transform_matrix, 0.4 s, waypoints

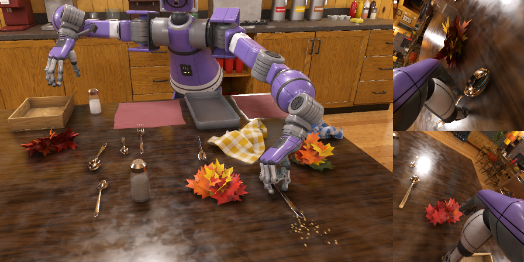R 497 -298 950, 0 0 -100, 100 0 0, 96, tips 15 -12 123, 21 106 124, 4 106 125, -13 107 122. L 699 452 765, 30 22 -93, -59 80 0, 14, tips 15 -26 124, 15 -67 125, 6 -44 74, -10 -40 66. Base. Camera 1397 418 1258, -87 -24 -44, -26 97 0
right matrix: 0.000 1.000 0.002 0.497 1.000 0.000 -0.001 -0.298 -0.001 0.002 -1.000 0.950; gripper: 0.096; thumb: 0.015 -0.012 0.123; index: 0.021 0.106 0.124; middle: 0.004 0.106 0.125; ring: -0.013 0.107 0.122
left matrix: -0.746 -0.593 0.301 0.699 -0.551 0.805 0.220 0.452 -0.373 -0.002 -0.928 0.765; gripper: 0.014; thumb: 0.015 -0.026 0.124; index: 0.015 -0.067 0.125; middle: 0.006 -0.044 0.074; ring: -0.010 -0.040 0.066
base: 0.000 0.000 0.000

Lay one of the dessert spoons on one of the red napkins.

right matrix: 0.000 1.000 0.001 0.497 1.000 0.000 -0.001 -0.297 -0.001 0.001 -1.000 0.950
left matrix: -0.746 -0.593 0.301 0.700 -0.551 0.805 0.220 0.452 -0.373 -0.002 -0.928 0.764; gripper: 0.004; thumb: 0.015 -0.033 0.124; index: 0.016 -0.060 0.125
